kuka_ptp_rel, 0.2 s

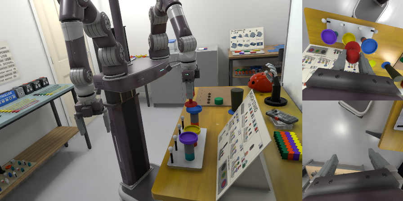R joints 66 30 8 134 -1 7 -13, 174 -445 982, 0 -1 -100, 78 62 0, 94. L joints -37 25 32 84 -1 39 58, 395 -62 1018, 0 1 -100, -35 94 1, 38. Torso joints 806. Base. Camera 831 -844 1364, -61 70 -37, 78 61 -13

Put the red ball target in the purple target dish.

R: PTP_REL {A1 -0.03, A2 -0.01, A3 0.00, A4 0.00, A5 -0.03, A6 0.01, A7 0.06}
L: PTP_REL {A1 -3.28, A2 7.34, A3 -4.72, A4 -9.15, A5 0.00, A6 6.55, A7 3.27}
L: GRIP(28.4)
